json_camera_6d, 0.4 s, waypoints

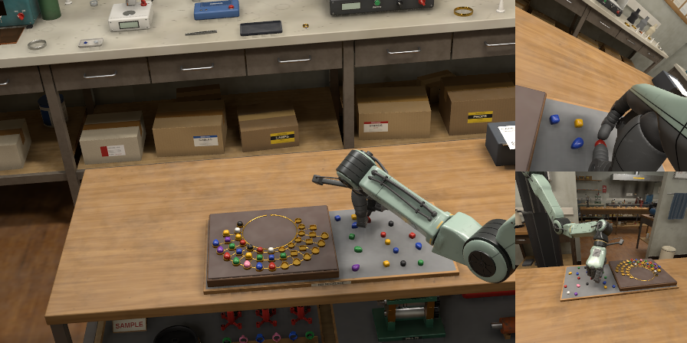R 267 118 1914, 7 83 56, 45 -53 72, 1, tips 22 40 129, 25 68 131, 8 53 77, -13 50 69. Camera 1216, -7 -83 -56
{"arm": {"position": [0.267, 0.118, 1.914], "rotation": [-0.892, -0.194, 0.409, 0.446, -0.527, 0.724], "gripper": 0.001, "thumb": [0.022, 0.040, 0.129], "index": [0.025, 0.068, 0.131], "middle": [0.008, 0.053, 0.077], "ring": [-0.013, 0.050, 0.069]}}

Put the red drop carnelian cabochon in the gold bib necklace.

{"arm": {"position": [0.238, 0.128, 1.891], "rotation": [-0.997, 0.078, 0.016, -0.030, -0.553, 0.833], "gripper": 0.000, "thumb": [0.024, 0.051, 0.124], "index": [0.026, 0.059, 0.126], "middle": [0.008, 0.054, 0.076], "ring": [-0.014, 0.052, 0.068]}}
